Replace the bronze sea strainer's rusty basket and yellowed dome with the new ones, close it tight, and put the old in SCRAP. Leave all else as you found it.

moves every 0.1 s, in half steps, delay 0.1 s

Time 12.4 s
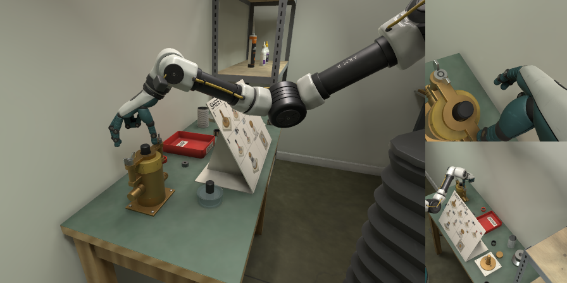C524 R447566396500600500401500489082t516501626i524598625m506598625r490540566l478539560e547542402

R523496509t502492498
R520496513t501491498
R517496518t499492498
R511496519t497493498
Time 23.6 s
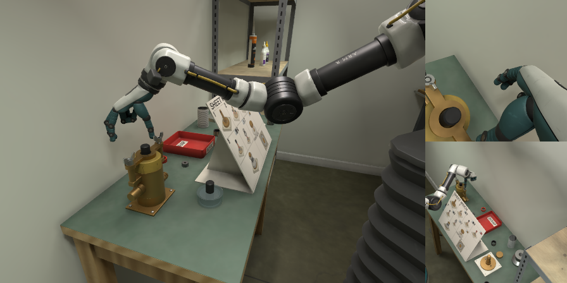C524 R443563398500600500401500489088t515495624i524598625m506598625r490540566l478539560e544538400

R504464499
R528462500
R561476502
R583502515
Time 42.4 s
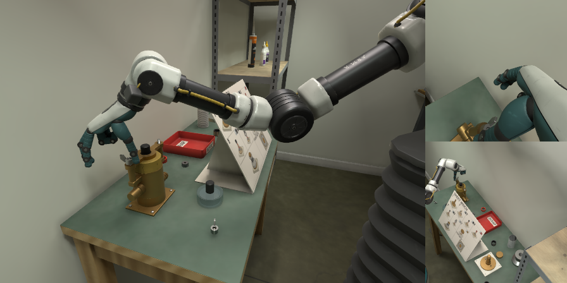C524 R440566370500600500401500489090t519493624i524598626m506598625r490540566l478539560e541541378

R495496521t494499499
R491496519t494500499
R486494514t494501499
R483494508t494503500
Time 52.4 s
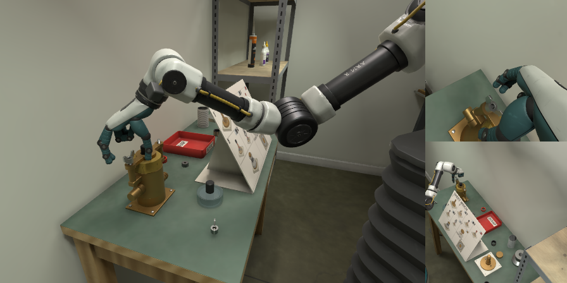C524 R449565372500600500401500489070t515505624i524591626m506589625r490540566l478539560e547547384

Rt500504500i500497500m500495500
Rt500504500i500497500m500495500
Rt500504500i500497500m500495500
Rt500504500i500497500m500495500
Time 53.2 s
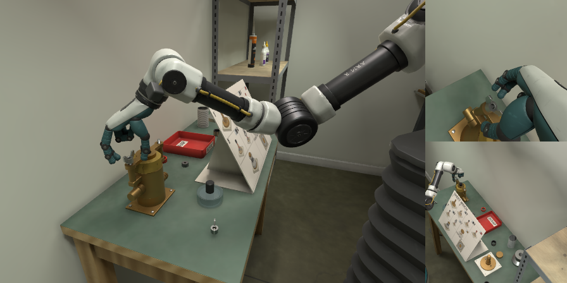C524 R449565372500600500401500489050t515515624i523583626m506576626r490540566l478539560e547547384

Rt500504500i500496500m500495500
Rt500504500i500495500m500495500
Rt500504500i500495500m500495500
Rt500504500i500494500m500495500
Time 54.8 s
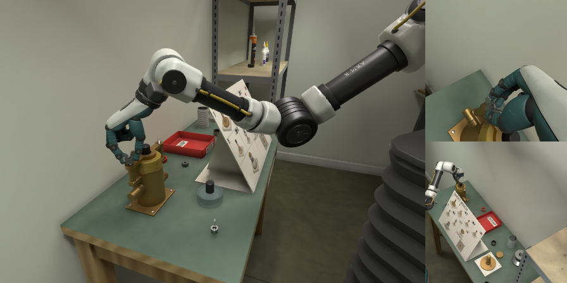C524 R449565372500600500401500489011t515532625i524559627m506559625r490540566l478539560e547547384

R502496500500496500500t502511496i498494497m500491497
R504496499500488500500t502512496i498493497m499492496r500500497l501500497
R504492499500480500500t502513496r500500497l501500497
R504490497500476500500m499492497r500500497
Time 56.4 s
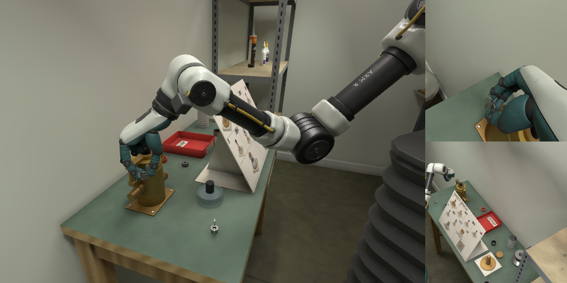C524 R462569358500600500401500485008t516533624i524558625m506555626r490542556l478542551e554555378

R520606481
R512608488500504500500
R511602490
R509588493500502500500
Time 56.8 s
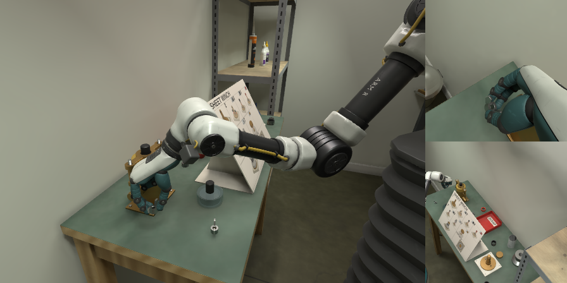C524 R465590354500600500401500488008t516533624i524558625m506555626r490543556l478542551e564562374

R507568495
R506548497
R504532497
R502514498
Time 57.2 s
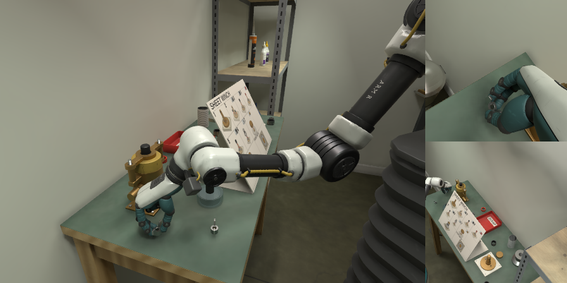C524 R466603354501600500401501489008t516533624i524558625m506555626r490543556l478542551e568564373

hold
hold
hold
hold
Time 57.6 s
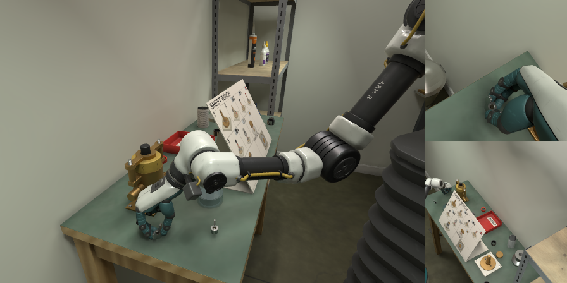C524 R466604353500600500401500489008t516533624i524558625m506555626r490543556l478542551e568565373

hold
R500494498
hold
hold
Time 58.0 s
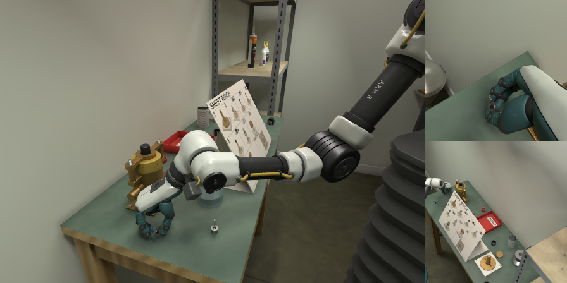C524 R466604353500600500401500489008t516533624i524558625m506555626r490543556l478542551e568564373

hold
Rt501509497i499495498m500496498
Rt500502500i500499500m500499500
Rt500499500i500502500m500501500
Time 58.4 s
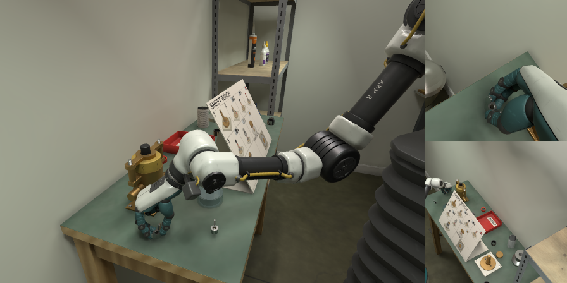C524 R466604353500600500401500489009t516533624i524558625m506555626r490543556l478542551e568564372

Rt500497500i500504500m500504500
Rt500494500i500507500m500509500r500499501l500500501
Rt500481499i499519499m500524499r500498504l501498503
Rt500479500i499520500m500519500l501497504
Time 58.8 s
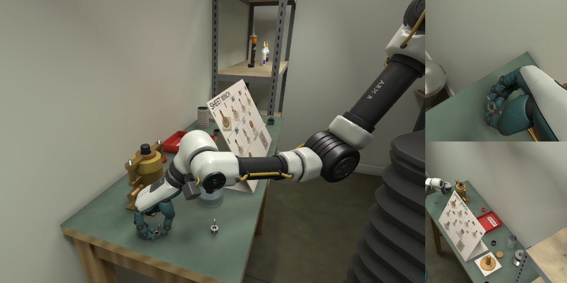C524 R466604353500600500401500489020t516528625i525564625m506562626r490542556l478542551e568564372

Rt500485500i499517500m500518500r500499507l500499503
Rm500508500r500499505l500499502
Rr500499504l500500502
Rr500500502
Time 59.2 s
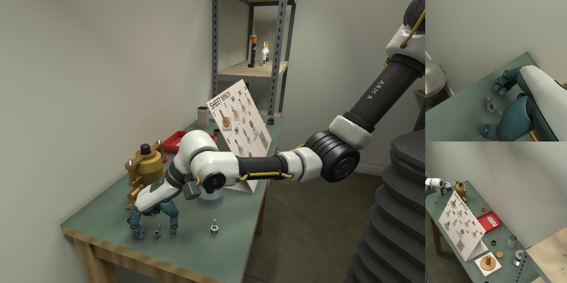C524 R466604353500600500401500489058t515510625i524583625m507583626r490540563l478540555e568564372

Rr500500502l500500502
R502490500r500500502
R502468500l500500502
R502438502500502500500
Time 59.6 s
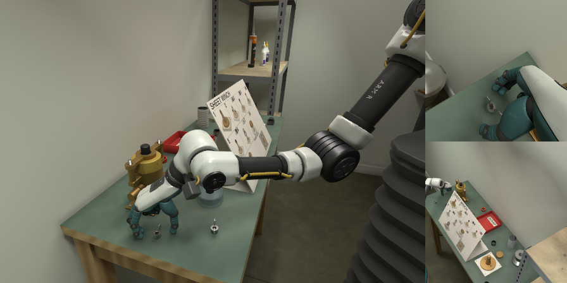C524 R466604353500600500401500489059t516510625i524583625m507583626r490540566l478539557e568564372

R499410508500504500500
R498394514500506500500l501500501
R497386519500508500500
R495382521500508500500
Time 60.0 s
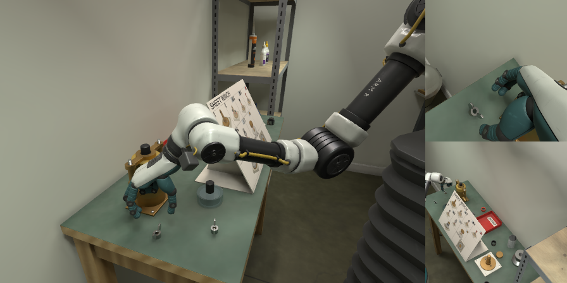C524 R465587355500600500400500492059t516510625i524583625m507583626r490540566l478539559e565563374

R495384523500508500500
R492386527500512500500
R489392538500516500500
R483402555502522500500
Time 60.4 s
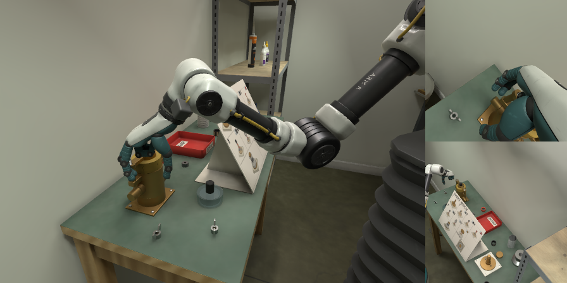C524 R463566360500600500400500499059t516510625i524583625m507583626r490540566l479539559e557558376

R478426574502528500500
R472450589500534500500
R469470597500538500500
R472484591500536500500
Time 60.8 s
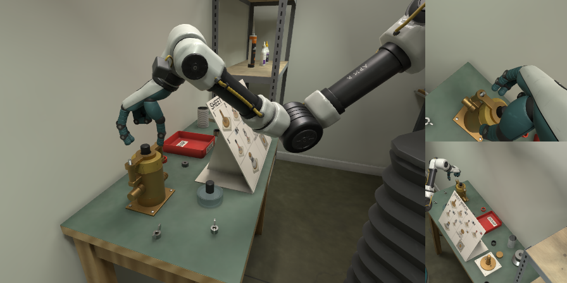C524 R458554375500600500402500518059t516510625i524583625m507583626r490540566l479539559e549550382

R481506565500526500500
R489520540500516500500
R498518516
hold
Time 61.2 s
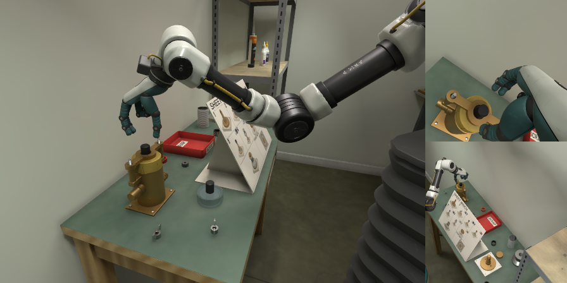C524 R454556387501600499406501533059t516510625i524583625m507583626r490540566l479539559e547546389

hold
hold
hold
R502516498
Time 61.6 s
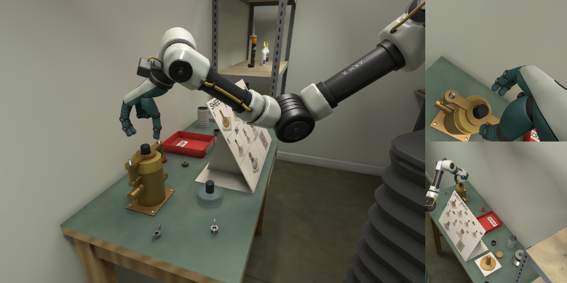C524 R454556387500600500406500533059t516510625i524583625m507583626r490540566l479539559e547547389

R501536496
R503548495
R504546497
R504540499
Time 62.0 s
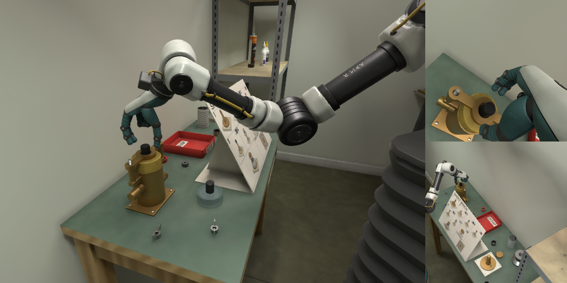C524 R454563387500600500406501533059t516510625i524583625m507583626r490540566l479539559e549549389

R504536499
R504522499
R502508498
hold
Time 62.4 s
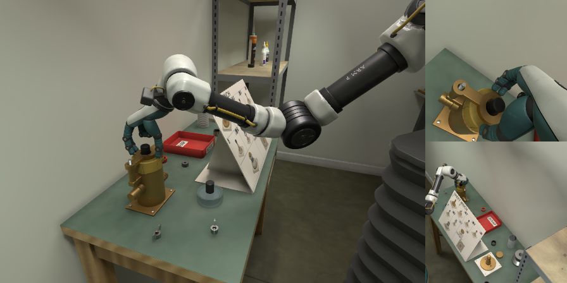C524 R454569387500600500406500533059t516510625i524583625m507583625r490540566l479539559e551551389

hold
hold
Rt499511500i500489500m500489500
hold
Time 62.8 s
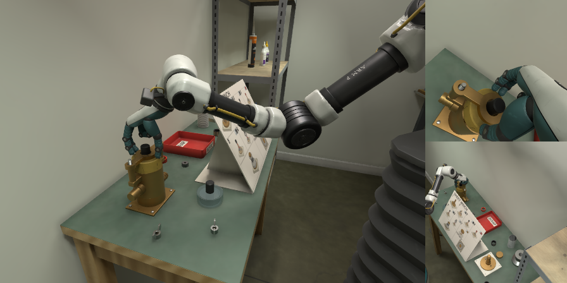C524 R454569387500600500406500533058t516510625i524583625m506583625r490540566l479539559e551551389

Rt500502500i500499500m500499500
Rt501506499i500501500m500499499r500500498l500500499
Rt501514497i499497499m500496498r500500497l500500497
Rt501518497i499493499m500493498
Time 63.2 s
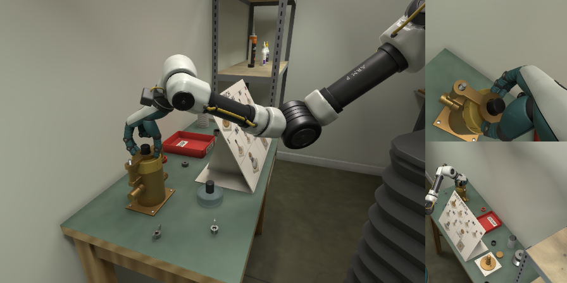C524 R454569387500600500406500533049t515514625i524578626m506578625r490540566l479539559e551551389

R502496500t501515497m500493498r500500497
Rt500518497i499489499m500489498r500500497l501501498
R502494500l501501498
Rr500500497l501501498
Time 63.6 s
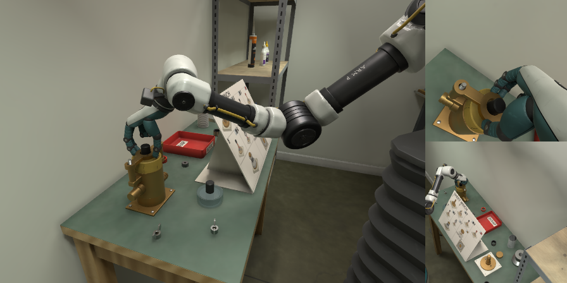C524 R454569387500600500406500533045t516517624i523576625m506577625r490540562l479540555e551551389

Ri500491499r500500497l500500498
hold
Rt501520496r500501497l500500498
hold
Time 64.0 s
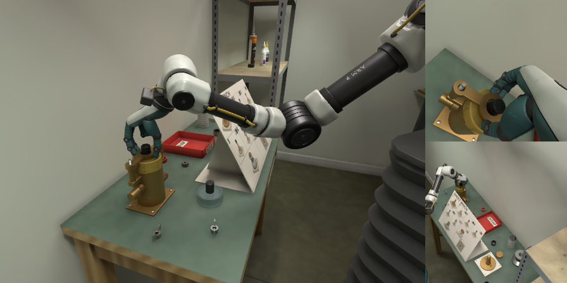C524 R454569387500600500406500533044t515516624i524575626m507576625r490540559l479540553e551551389

R502492500
R502490500r499501499l500501499
R502482500
R504468499
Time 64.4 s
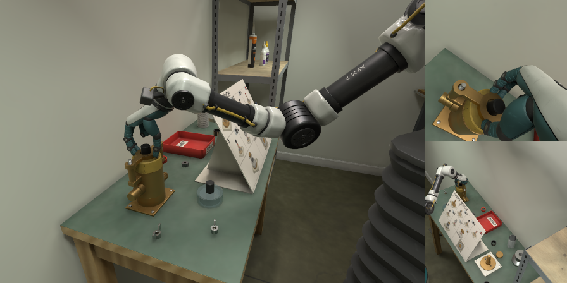C524 R454569387501600500406501533044t516517624i524576626m507576625r490541557l479541552e551551389

R504454497r500502499
R502446498
R502446498
R504450499
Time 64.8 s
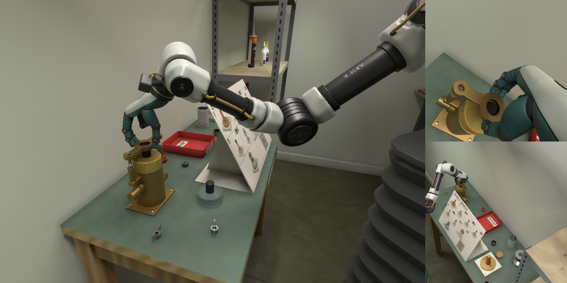C524 R454561387500600500406500533044t515517624i524576626m507577625r490543556l478542551e549549389

R511452494502496500500
R526456486502490500500
R549468473500480500500
R573488461500470500500
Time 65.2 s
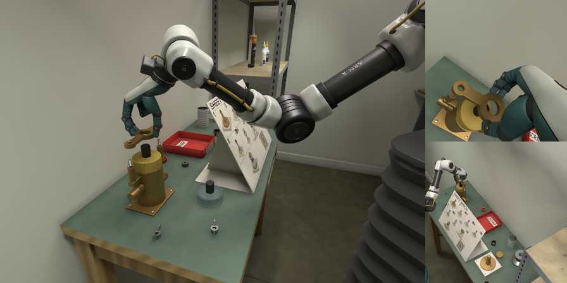C524 R457554385500600500404500530044t515517624i524576626m507577625r490543556l478542551e547547389

R585518456500464500500
R586548454500464500500
R573576458498470500500
R562592465498474498500
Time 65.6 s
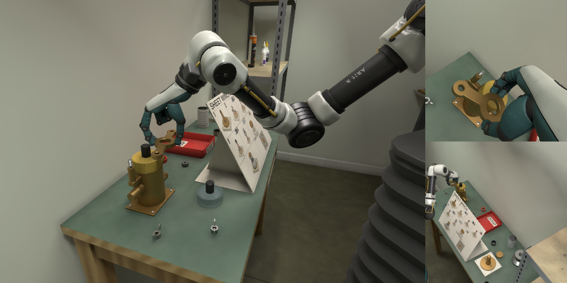C524 R470557379500600501401500511044t515517624i524576626m507577625r490543556l478542551e557554396

R545602474500482498500
R532608481500488500500
R518612487500492500500
R513612492
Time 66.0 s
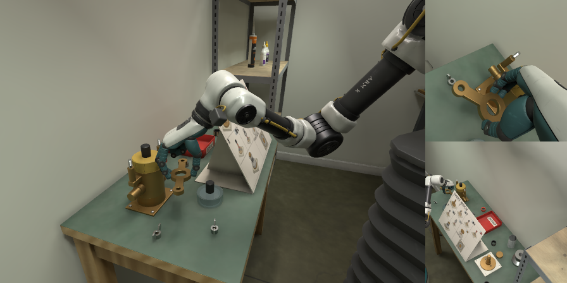C524 R479579373500600500400500497044t515517624i524576626m507577625r490543556l478542551e571562398

R509602495500496500500
R510588497
R506566497
R504546497
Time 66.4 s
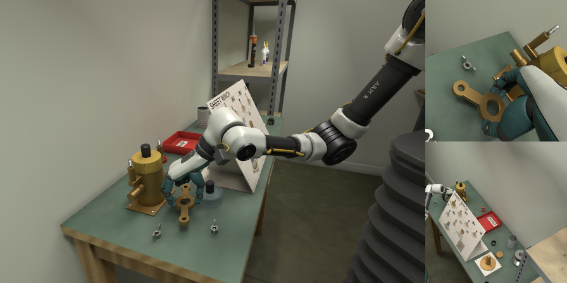C524 R481599372501600500400501494044t515517624i524576626m507577625r490543556l478542551e580567396

R502528498
R502512500
hold
hold
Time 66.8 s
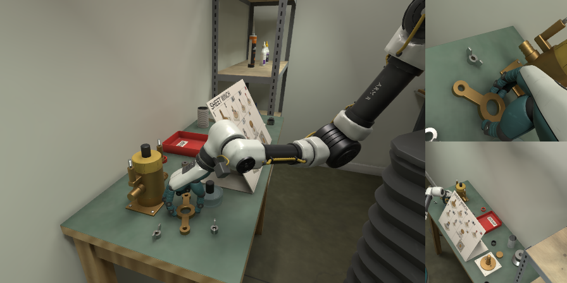C524 R481604372500600500400500494044t515517624i524576626m507577625r490543556l478542551e582568394

hold
Rt501514498i499494499m500492498
Rt500505500i499498500m500497500
Rt500499500i500501500m500501500
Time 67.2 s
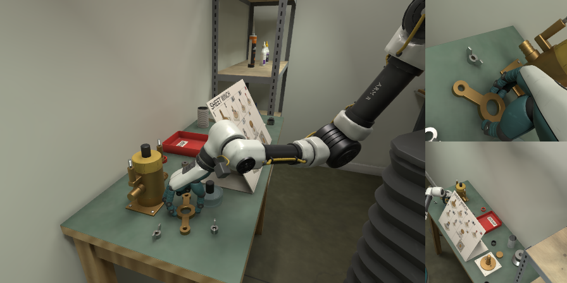C524 R481605372500600500400500494045t515516624i524576626m507577625r490543556l478542551e582568394

Rt500497500i500503500m500503500
Rt500496500i500505500m500505500
Rt500496500i500506500m500505500r500498504l500499501
Rt500498500i500504500m500503500r500499504l500498505
